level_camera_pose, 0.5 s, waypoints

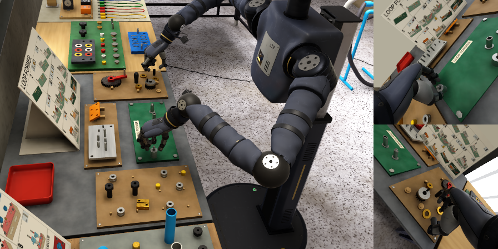R -74 845 1488, 0 100 0, -86 0 -51, 25, tips 16 19 107, 16 75 108, 6 44 74, -10 40 67, -21 39 59. L -44 846 988, -1 100 1, 99 1 -15, 26, tips 16 -25 125, 24 -66 126, 6 -66 126, -10 -43 56, -22 -41 51. Base. Camera 890, 5 60 80, 100 -8 0
R482711622500600500414500449025t500500500i500500500m500500500r500500500l500500500 L489712497499600501599501485026t500500500i500500500m500500500r500500500l500500500 B500500500

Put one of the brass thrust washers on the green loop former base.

R482717622500600500415500447025r500500501l500499501 L485693483500600500600500490037t499503500i500493499m500493499r500502508l501501507
